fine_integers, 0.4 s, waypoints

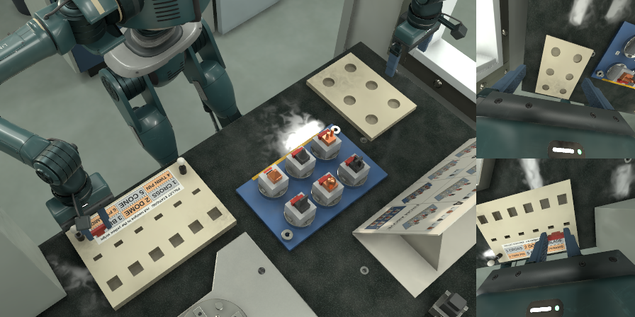R 371 -486 153, 17 -4 -99, -13 -99 2, 31. L 562 302 184, 0 1 -100, -8 -100 0, 110. Base. Camera 887 -568 1085, -39 36 -85, 71 71 -2
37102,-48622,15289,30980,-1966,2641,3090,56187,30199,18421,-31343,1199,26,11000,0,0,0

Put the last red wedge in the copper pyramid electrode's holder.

42229,-34184,16053,31080,-1987,2628,0,56204,30206,18404,-31339,1214,43,11000,2,-6,0
